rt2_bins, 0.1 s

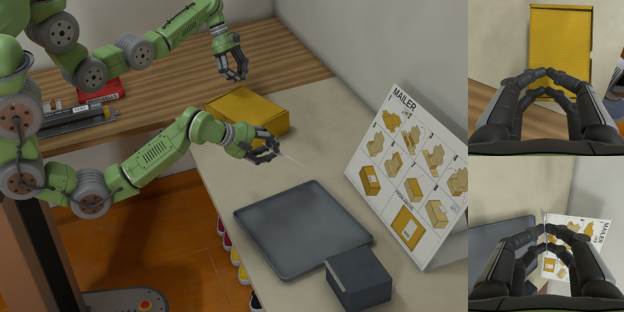R 625 -10 176, 71 34 -62, 55 27 79, 0, tips 18 -7 145, 18 5 145, -18 7 146, -18 -5 146. L 560 448 149, 27 -38 -89, -81 -58 0, 0, tips 19 6 146, 18 -7 146, -18 -8 146, -18 5 146. Base. Camera 563 -1337 1134, -2 81 -59, 99 -5 -10

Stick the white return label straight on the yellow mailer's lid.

0 125 146 128 129 128 130 255 128 128 128 128 128 128 128 128 128 128 128 128 128 128 128 128 128 128 255 128 128 128 128 128 128 128 128 128 128 128 128 128 128 128
